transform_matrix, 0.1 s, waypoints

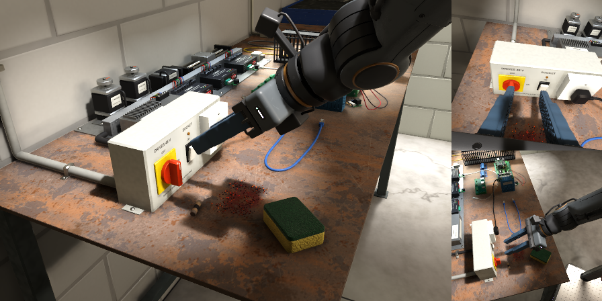R 570 165 121, 66 44 -60, 57 -82 3, 42. Camera 49 356 395, 81 -34 -47, -40 -92 -3
matrix: 0.485 0.570 0.663 0.570 0.363 -0.821 0.441 0.165 0.796 0.027 -0.605 0.121; gripper: 0.042

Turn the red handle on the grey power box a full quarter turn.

matrix: 0.431 0.698 0.571 0.561 0.414 -0.716 0.562 0.188 0.802 -0.006 -0.598 0.105
